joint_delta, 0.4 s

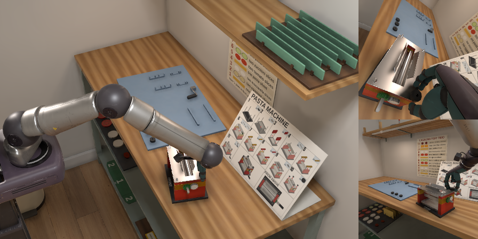R joints 37 64 7 63 34 63 -116, 597 -216 132, -1 0 -100, 44 90 0, 34, tips 15 22 124, 24 71 125, 6 71 125, -10 40 66, -21 39 59. Torso joints 841. Base. Camera 64 -1123 1290, 33 68 -65, 89 -45 -1

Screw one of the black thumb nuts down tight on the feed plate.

R478573508346404681394501t500500500i500500500m500501499r500500500l500500500 B500500500
